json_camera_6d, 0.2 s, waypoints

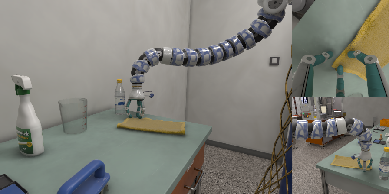R -55 106 946, -4 100 5, -24 4 -97, 44, tips 0 -30 147, 26 15 146, -26 15 147. Camera 1156, 0 -98 -19
{"arm": {"position": [-0.055, 0.106, 0.946], "rotation": [0.970, 0.046, -0.240, -0.241, 0.036, -0.970], "gripper": 0.044, "thumb": [0.000, -0.030, 0.147], "index": [0.026, 0.015, 0.146], "middle": [-0.026, 0.015, 0.147]}}

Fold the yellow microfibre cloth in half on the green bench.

{"arm": {"position": [-0.054, 0.108, 0.943], "rotation": [0.970, 0.046, -0.239, -0.241, 0.043, -0.970], "gripper": 0.034, "thumb": [0.000, -0.024, 0.147], "index": [0.022, 0.013, 0.146], "middle": [-0.021, 0.012, 0.147]}}
